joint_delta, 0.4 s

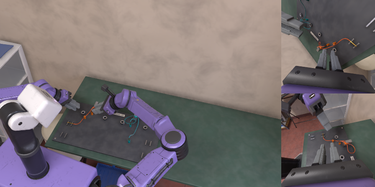R joints 100 30 72 91 128 48 -71, 512 60 135, -6 76 -65, 100 8 0, 18. L joints 77 72 98 122 68 58 -116, 509 178 103, 41 -47 -78, -35 71 -61, 14. Torso joints 640. Base. Camera -241 -426 1196, 65 23 -73, 37 -93 4

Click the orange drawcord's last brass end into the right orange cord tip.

R512497485500522492491500 L450493549352762592711500 B500500500
